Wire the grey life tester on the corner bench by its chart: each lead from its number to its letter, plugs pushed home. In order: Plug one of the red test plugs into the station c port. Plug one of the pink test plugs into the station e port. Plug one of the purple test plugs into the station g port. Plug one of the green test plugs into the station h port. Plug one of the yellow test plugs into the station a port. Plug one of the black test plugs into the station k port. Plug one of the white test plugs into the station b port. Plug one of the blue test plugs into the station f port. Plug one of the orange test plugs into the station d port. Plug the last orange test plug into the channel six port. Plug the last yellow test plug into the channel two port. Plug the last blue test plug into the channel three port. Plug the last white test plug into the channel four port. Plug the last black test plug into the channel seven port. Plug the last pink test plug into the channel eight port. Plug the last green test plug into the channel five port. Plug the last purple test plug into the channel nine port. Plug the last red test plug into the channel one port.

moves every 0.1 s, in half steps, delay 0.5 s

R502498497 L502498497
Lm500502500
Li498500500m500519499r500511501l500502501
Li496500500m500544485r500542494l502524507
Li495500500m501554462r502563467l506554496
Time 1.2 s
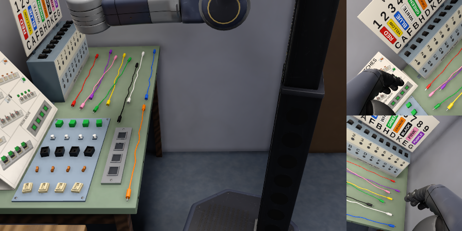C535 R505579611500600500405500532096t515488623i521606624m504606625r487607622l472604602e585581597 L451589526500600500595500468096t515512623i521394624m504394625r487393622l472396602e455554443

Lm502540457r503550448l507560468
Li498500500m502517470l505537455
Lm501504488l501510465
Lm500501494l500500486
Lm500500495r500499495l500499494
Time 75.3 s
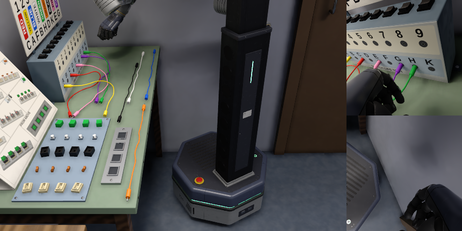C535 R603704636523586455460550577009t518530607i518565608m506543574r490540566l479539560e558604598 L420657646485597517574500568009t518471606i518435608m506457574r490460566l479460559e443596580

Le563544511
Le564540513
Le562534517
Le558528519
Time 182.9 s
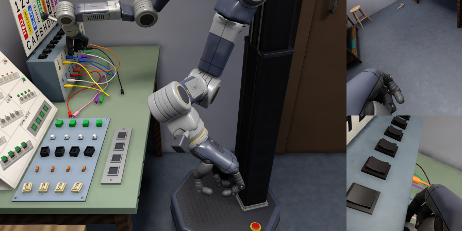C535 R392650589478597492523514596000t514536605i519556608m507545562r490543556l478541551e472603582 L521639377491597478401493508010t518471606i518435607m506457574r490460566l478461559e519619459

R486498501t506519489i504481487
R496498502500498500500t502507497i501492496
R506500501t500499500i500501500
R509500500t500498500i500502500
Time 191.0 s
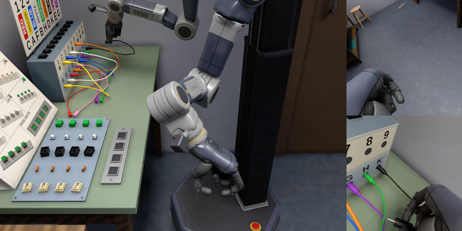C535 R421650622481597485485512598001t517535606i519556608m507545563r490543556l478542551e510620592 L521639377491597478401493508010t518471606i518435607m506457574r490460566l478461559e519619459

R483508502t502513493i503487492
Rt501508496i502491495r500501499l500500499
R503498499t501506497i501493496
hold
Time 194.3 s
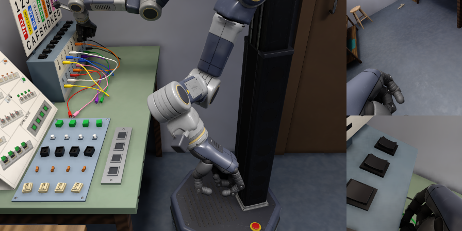C535 R395650624479597490519514597000t515536606i519556608m507545563r490543556l478542551e479603598 L521639377491597478401493508010t518471606i518435607m506457574r490460566l478461559e519619459

R478496502499508502500
R480496503501504503500
R481496501
hold
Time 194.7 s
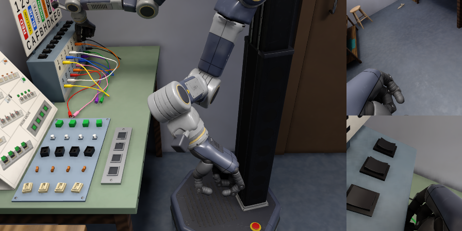C535 R393650624480598491526514596000t514536605i519556608m507545563r490543556l478542551e475600597 L521639377491597478401493508010t518471606i518435607m506457574r490460566l478461559e519619459

hold
R496498502500498500500t505513493i503486492
R505500503500500500500t501500500i500499500
R508502502t500499500i500501500
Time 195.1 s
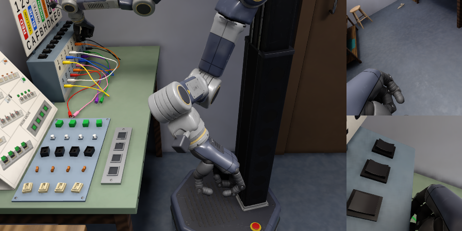C535 R392650624480598492530514594000t511537605i519556608m507545563r490543556l478542551e473598596 L521639377491597478401493508010t518471606i518435607m506457574r490460566l478461559e519619459

R509500500t500497500i500502500
R515488502t500496501i500503500
R525474500500498500500t501493500i499507499m500499503r500499502l500499501
R535464499500494500500t504495500m500499506r500498506l500500503
R544464495503488499500t505498501r500499504l500498505
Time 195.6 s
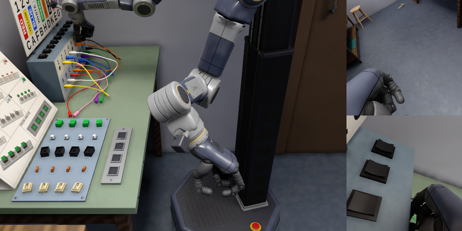C535 R393650624479598493530514594000t511536605i518557608m507545563r490543556l478542551e474599597 L521639377491597478401493508010t518471606i518435607m506457574r490460566l478461559e519619459

R549466479505478499500t504500501i500501500m499500506r500497504l500499503e549530512
R549472459507470499500m499500506r500498504l501498504e554534506
R533484427509464500500t501500500i500499500
R514496400509460500500l501499503
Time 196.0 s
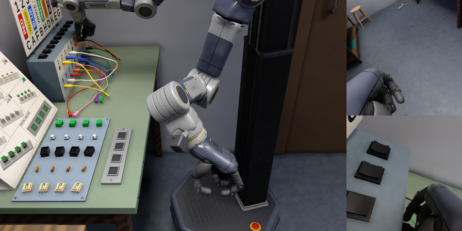C535 R396647624479598492529514595008t512530606i518563608m507544564r490543557l478541552e478602598 L521639377491597478401493508010t518471606i518435607m506457574r490460566l478461559e519619459

R502502384511458501500t501500500r500501502
R499504380510456503500e513516477
R500504378509456505500
R502502379509456505500m500500501
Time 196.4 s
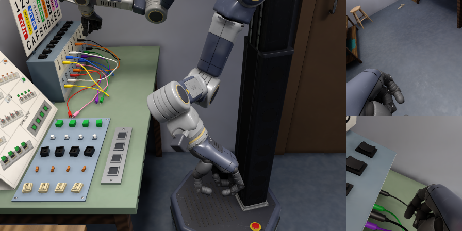C535 R406640618481598493512509599010t516529606i518565608m506543572r490540564l479539557e489610598 L521639377491597478401493508010t518471606i518435607m506457574r490460566l478461559e519619459

R503502377509456505500
R502504379509456505500e497504482
R502504379508456507500e492500486
R501504381507456508500e490500485
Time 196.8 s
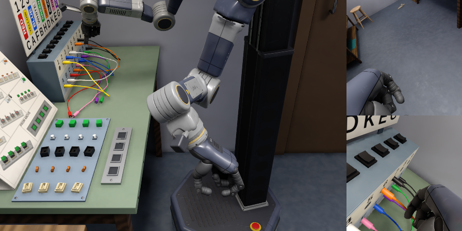C535 R406641596482598495484502599010t517529606i518565608m506543573r490540566l479539559e492613594 L521639377491597478401493508010t518471606i518435607m506457574r490460566l478461559e519619459

R501512393505458507500e491500483
R502522407503462506500e495502485
R502538423503468506500e500504488
R503552435503472506500
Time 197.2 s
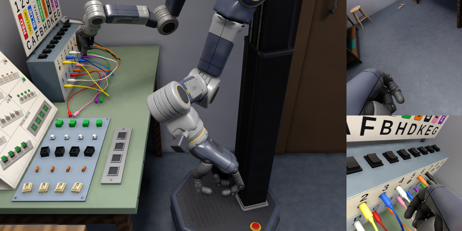C535 R406642566479598495449493586010t517529606i518565608m506543574r490540566l479539559e492615588 L521639377491597478401493508010t518471606i518435607m506457574r490460566l478461559e519619459

R502564448501476505500
R501572457500478504500
R503576467500482504500
R503574474500484504500e503502495
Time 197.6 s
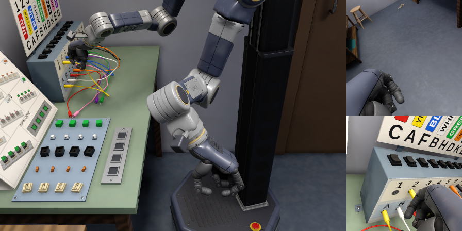C535 R406645543476597493426487566010t517529606i518565608m506543574r490540566l479539559e491616585 L521639377491597478401493508010t518471606i518435607m506457574r490460566l478461559e519619459

R501558482500488504500
R500538488501492503500
R503520495
hold
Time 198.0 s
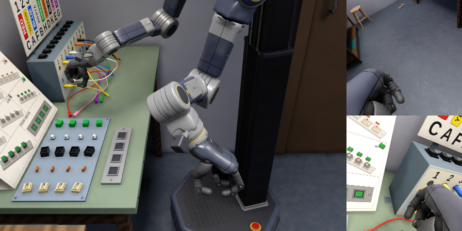C535 R406660531474596490416483552010t517529606i518565608m506543574r490540566l479539559e494617583 L521639377491597478401493508010t518471606i518435607m506457574r490460566l478461559e519619459

hold
R502498501
R500500500
R496508495500504500500
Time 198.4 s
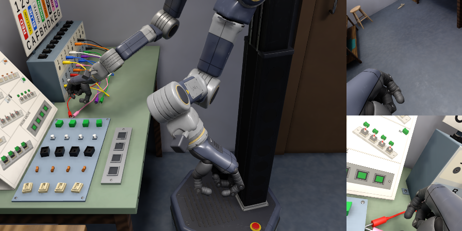C535 R406671528473596489413481545010t517529606i518565608m506543574r490540566l479539559e493617582 L521639377491597478401493508010t518471606i518435607m506457574r490460566l478461559e519619459

R493518489500510500500
R491528483500514500500
R489532482500514500500
R492528486500510500500
